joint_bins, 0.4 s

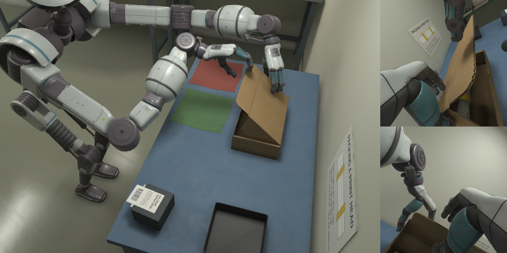R joints 99 16 -62 102 -4 -84 65, 881 94 1110, 68 0 -73, 73 -3 68, 62, tips 21 17 153, 30 99 155, 6 99 155. L joints 113 25 -62 47 97 -68 -46, 1012 152 1017, 10 -10 -99, -49 86 -14, 70, tips 21 -12 154, 30 -104 155, 6 -101 154. Torso joints 385. Base. Camera 998 -1006 1939, -20 65 -74, 96 29 0

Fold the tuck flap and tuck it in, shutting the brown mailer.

129 127 126 124 127 131 126 133 128 128 128 128 128 128 128 128 128 128 128 128 128 128 128 128 145 128 128 128 128 128 128 128 128 128 127 128 128 128
